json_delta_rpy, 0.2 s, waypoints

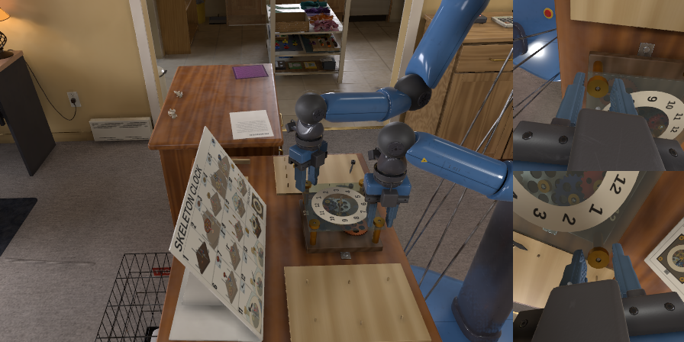R 506 -29 92, 0 0 -100, 80 60 0, 35. L 350 128 93, 0 0 -100, 100 -9 0, 35. Base. Camera 644 834 752, 0 -81 -58, -100 2 -2

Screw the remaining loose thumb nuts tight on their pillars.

{"right": {"position": {"x": -0.1, "y": 0.0, "z": 0.0}, "rotation": {"roll": 0.0, "pitch": 0.0, "yaw": 1.7}, "grip": 0.03}, "left": {"position": {"x": 0.1, "y": 0.0, "z": 0.7}, "rotation": {"roll": 0.0, "pitch": 0.0, "yaw": 1.6}, "grip": 0.03}, "base": {"forward": 0.1, "left": -0.1, "turn_left": 0.0}}
